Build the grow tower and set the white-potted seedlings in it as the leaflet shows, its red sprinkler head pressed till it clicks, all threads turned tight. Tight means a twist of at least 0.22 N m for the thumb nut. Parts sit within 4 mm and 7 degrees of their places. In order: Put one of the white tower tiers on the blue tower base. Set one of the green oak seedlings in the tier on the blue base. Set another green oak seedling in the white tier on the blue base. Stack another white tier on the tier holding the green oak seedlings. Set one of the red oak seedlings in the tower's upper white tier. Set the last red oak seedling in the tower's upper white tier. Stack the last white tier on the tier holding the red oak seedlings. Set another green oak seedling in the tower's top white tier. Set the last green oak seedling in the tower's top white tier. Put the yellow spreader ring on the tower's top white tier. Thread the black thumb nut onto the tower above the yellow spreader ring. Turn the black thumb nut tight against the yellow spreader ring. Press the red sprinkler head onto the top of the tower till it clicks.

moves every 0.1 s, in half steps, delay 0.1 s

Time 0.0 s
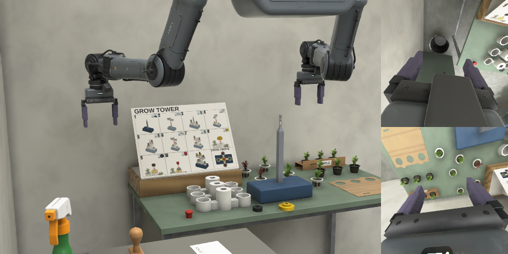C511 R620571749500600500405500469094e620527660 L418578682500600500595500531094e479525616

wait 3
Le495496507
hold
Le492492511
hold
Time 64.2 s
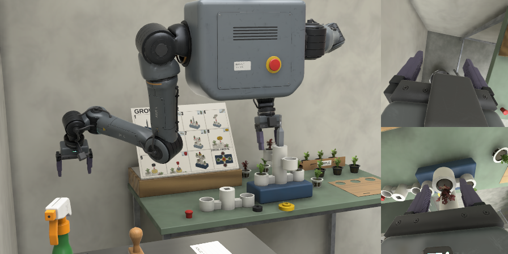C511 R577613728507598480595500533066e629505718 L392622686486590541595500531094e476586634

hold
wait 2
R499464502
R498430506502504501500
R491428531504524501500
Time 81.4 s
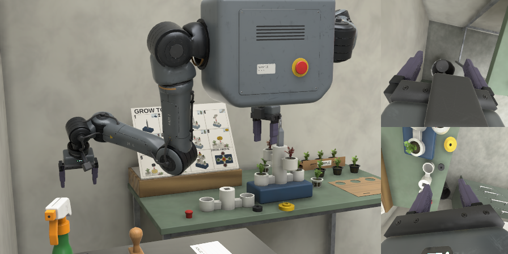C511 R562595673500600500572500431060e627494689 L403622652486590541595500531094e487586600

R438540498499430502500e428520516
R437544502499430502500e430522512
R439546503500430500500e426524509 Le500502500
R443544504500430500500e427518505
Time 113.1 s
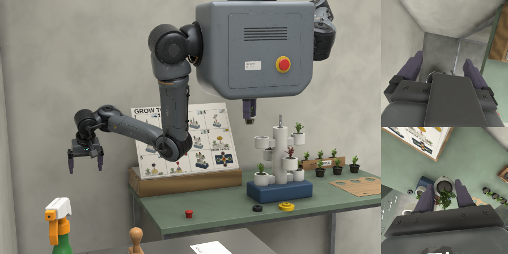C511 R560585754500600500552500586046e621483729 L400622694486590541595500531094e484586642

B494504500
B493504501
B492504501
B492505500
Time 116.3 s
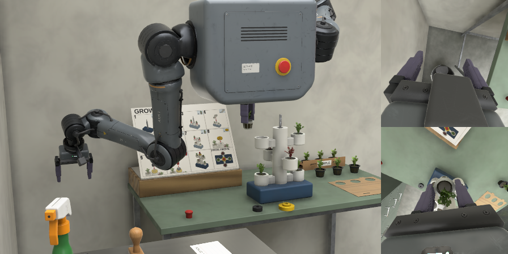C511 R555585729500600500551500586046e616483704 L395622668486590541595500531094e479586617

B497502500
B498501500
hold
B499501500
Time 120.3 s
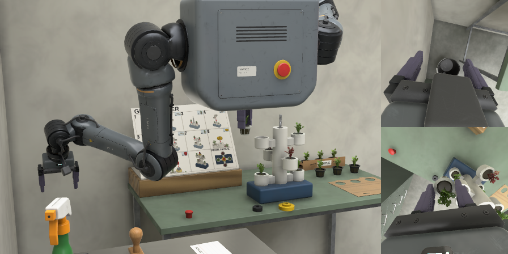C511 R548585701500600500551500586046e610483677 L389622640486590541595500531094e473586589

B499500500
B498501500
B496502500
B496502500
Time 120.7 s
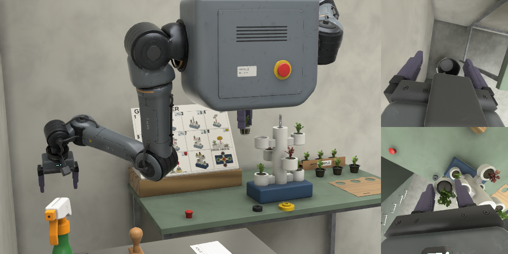C511 R549585700500600500551500586046e610483676 L389622640486590541595500531094e473586588

hold
hold
hold
hold
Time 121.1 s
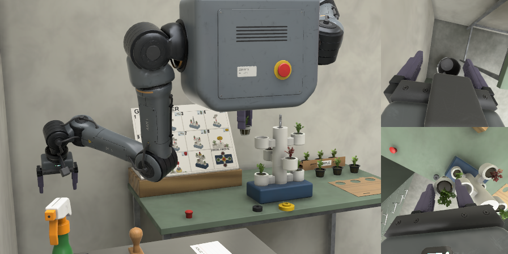C511 R548585699500600500551500586046e610483674 L389622638486590541595500531094e473586587

hold
R520490508500478500500
R543482517500456500500e537496488
R552488520500450500500e546506487
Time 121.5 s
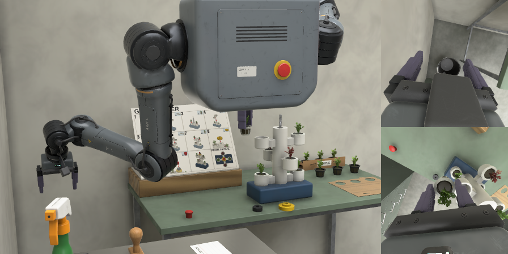C511 R550584700500600500545500589046e611482674 L388622638486590541595500532094e473586587

R551498519500452500500
R550510515500456500500
R545516509500464500500e532512491
R529512502500480500500e523514494
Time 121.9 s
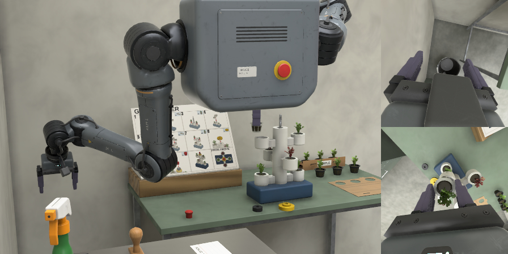C511 R562584704500600500507500600046e622484671 L389622638486590541595500532094e473586587

R508504500e509508498
R500500500500498500500
hold
hold
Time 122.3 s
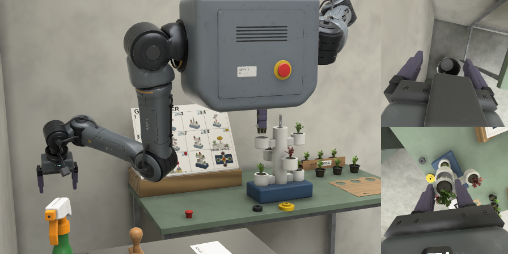C511 R565585704500600500501500600046e623485670 L389622638486590541595500532094e473586587

R500522500
R500544500e497530510
R501544498e502538509
R500532500e500530506
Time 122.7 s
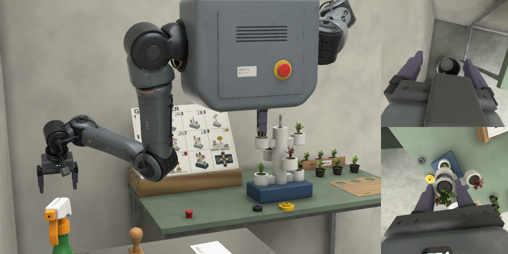C511 R565590704500600500501500600046e623488671 L389622638486590541595500531094e473586587

R501520502
R499512502500500500520
R500506500
R500504500
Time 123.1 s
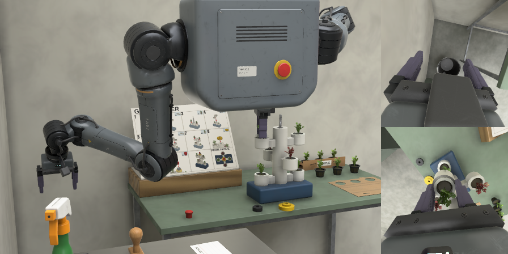C511 R565595704500600500501500600046e622492672 L389622638486590541595500531094e473586587

hold
hold
hold
hold
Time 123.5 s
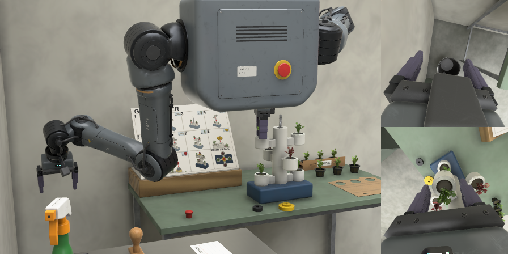C511 R565595704500600500501500600066e622492673 L389622638486590541595500531094e473586587

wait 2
R501460498
R498422493501496498500
R495414469501482496500
R491434439500466492506
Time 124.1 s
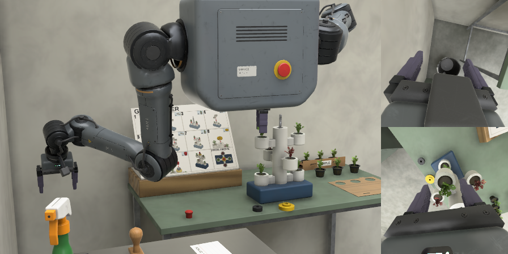C511 R565585703501600500498500600066e625486670 L389622639486590541595500531094e473586587

R492474414502450488500
R498518403503440484500e482484503
R511562416505440485500
R523592436506446487500
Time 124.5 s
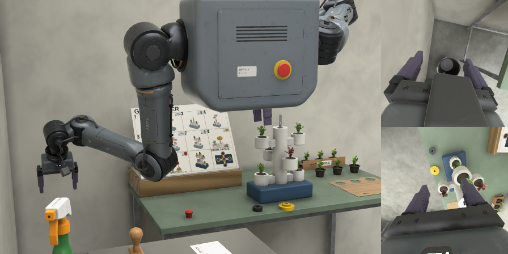C511 R564581687508600504466499594072e623483670 L389622639486590541595500532094e473586587

R535610460505458491500
R542614479504470493500
R547614491504478495500e524590503
R546614499503482497500e547614489
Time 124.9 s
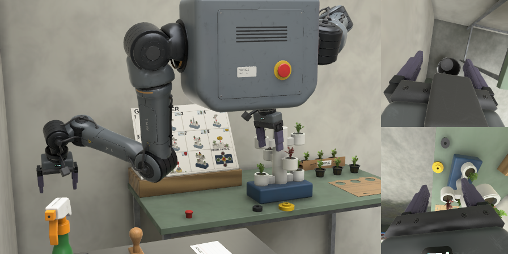C511 R572606677514598512435500576072e623499673 L389622638486590541595500532094e473587586

R547612504502484499500e548600479
R546602506502488499500
R537580509502492499500
R525558508502494501500
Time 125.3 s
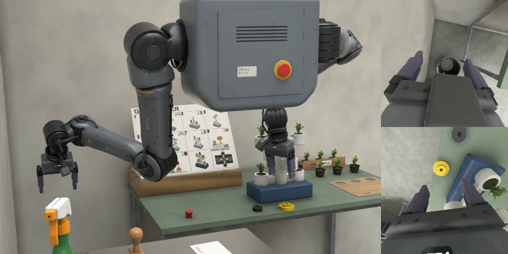C511 R581628677514598515428500569072e629514670 L389622638486590541595500531094e473586587

R514530502
R506508502
R499500502500500500500
hold
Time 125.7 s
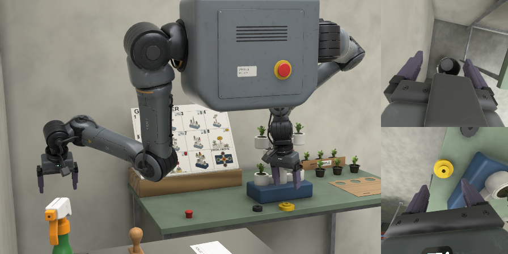C511 R584636678514598516426500567072e630518669 L389622638486590541595500531094e473586587

R498504499
R500534500
R500564500
R499574498
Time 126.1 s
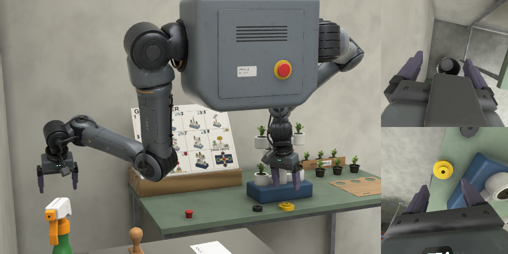C511 R584639678514598516426500567072e629519669 L389622639486590541595500532094e473586587

R498566499
R500550500
R500536500
R500520500
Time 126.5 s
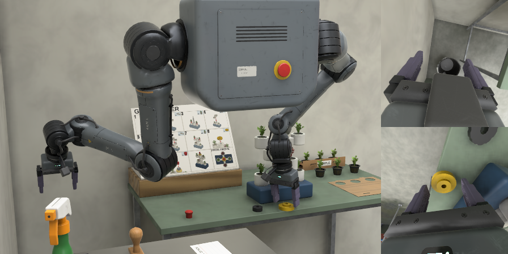C511 R584653678514598515426500567072e624528670 L389622638486590541595500532094e473586587

hold
hold
R500498500500500500460
R500498500500500500460
R500500500500500500460
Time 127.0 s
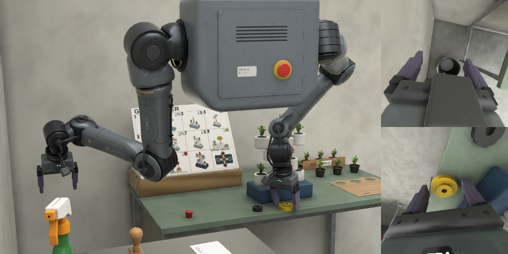C511 R584655678514598516426500567072e623529670 L389622638486590541595500531094e473586587

hold
R498500499500500500460
R498500499500500500460
R500500500500500500490
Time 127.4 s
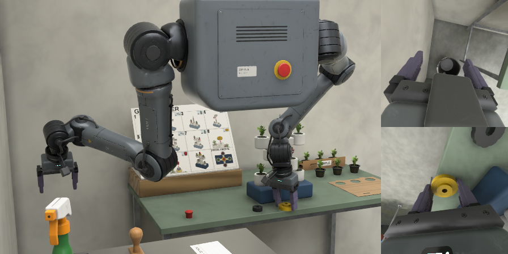C511 R584655678514598516426500567055e623529670 L389622638486590541595500531094e473586587

R500500500500500500490
R500500500500500500490
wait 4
R496460499500504500500
R490416499500514500500
R477392499500534500500
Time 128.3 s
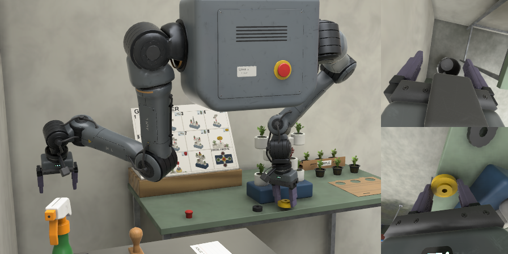C511 R583649678514598515428500569055e624528670 L389622638486590541595500532094e473586587

R462384495500552500500e487450517
R454380492500562500500e473446521
R457380497499568498500e471446520
R472380508499572498500e474420517 Le500500500
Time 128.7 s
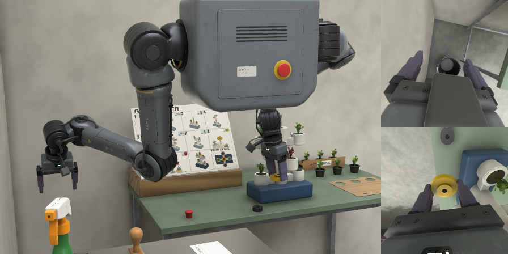C511 R575624676518598509460499591055e624516673 L389621638486590541595500532094e473586587

R490380520499574498500e485396508
R509380532500572500500e509394490
R523384542500570500500e521400477
R537390551498570499500e524408470
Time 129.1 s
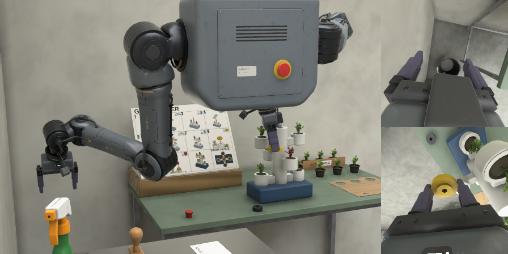C511 R574598682520598498513499599055e622497674 L389622639486590541595500531094e473586587

R543396559498568499500e531432467
R547406566500568500500e521444471
R547418566501566498500e511454478
R538438560501554498500e500468487
